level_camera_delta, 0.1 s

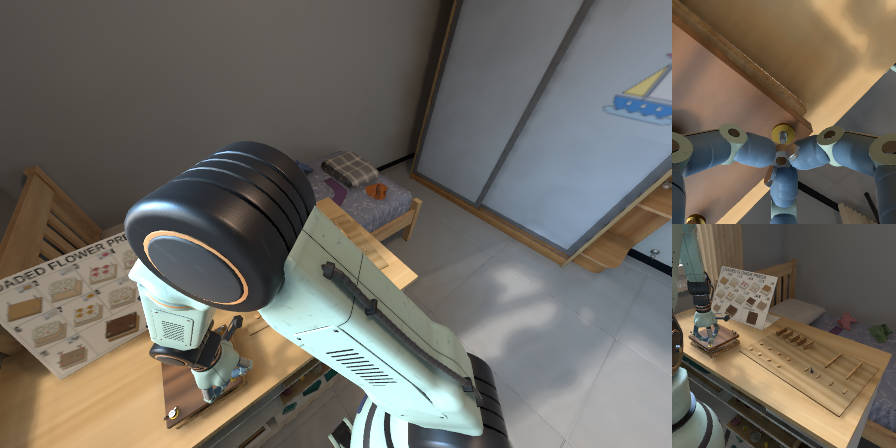R -261 671 151, 0 100 0, 68 -1 -73, 9, tips 0 -15 131, 10 6 131, -9 5 131. Base. Camera 751, 0 70 72, 100 0 0

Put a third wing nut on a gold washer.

R501511499500500500491t500507496i491493493m509495494 B500500500
